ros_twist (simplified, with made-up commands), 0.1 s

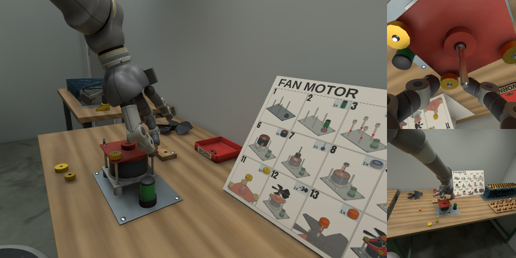R 482 -453 911, 29 -24 -93, 70 71 4, 29, tips 0 -28 176, 30 124 157, 0 25 178, -30 125 157. Camera 223 -852 1111, 66 67 -33, 73 -69 5

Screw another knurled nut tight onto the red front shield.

twist: {linear: {x: 0.000, y: 0.000, z: 0.000}, angular: {x: 0.00, y: 0.00, z: 0.00}}
gripper: {position: 0.028}
thumb: {thumb_x: 0.000, thumb_y: 0.020, thumb_z: 0.000}
index: {index_x: 0.000, index_y: 0.000, index_z: 0.000}
middle: {middle_x: 0.000, middle_y: -0.026, middle_z: 0.000}
ring: {ring_x: 0.000, ring_y: 0.000, ring_z: 0.000}
